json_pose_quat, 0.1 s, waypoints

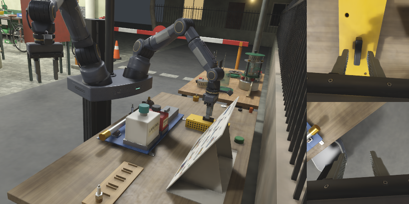R 352 -539 336, 0 0 -100, -17 -99 0, 48. L 593 205 84, 0 0 -100, 30 -95 0, 37. Base. Camera 1231 -898 592, -65 68 -35, 70 71 7
{"right": {"position": [0.352, -0.539, 0.336], "rotation": [0.001, -0.996, 0.086, -0.001], "gripper": 0.048}, "left": {"position": [0.593, 0.205, 0.084], "rotation": [0.000, 0.988, 0.153, 0.000], "gripper": 0.037}, "base": [0.000, 0.000, 0.000]}

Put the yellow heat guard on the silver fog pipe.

{"right": {"position": [0.351, -0.539, 0.336], "rotation": [-0.001, -0.997, 0.081, -0.003]}, "left": {"position": [0.593, 0.204, 0.066], "rotation": [0.000, 0.989, 0.151, 0.002], "gripper": 0.028}, "base": [0.000, 0.001, 0.000]}
